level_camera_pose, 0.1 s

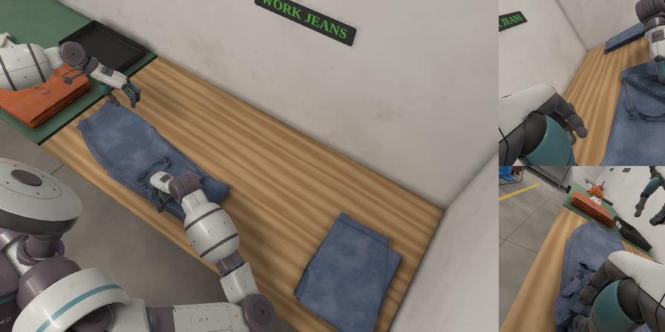R -262 1312 795, -7 99 7, -65 -10 76, 3, tips 22 49 150, 29 71 152, 6 73 153. L -430 1153 1120, 17 98 -2, -98 17 9, 45, tips 21 -25 153, 30 -91 155, 6 -91 154. Base. Camera 1348, 4 81 58, 100 -4 0
R434828449493599507435490576003t500500500i500500500m500500500 L393788530517598498402517509045t500500500i500500500m500500500 B500500500

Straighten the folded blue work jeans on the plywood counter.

R434828449491599510436487575000t503522491i500484495m500492497
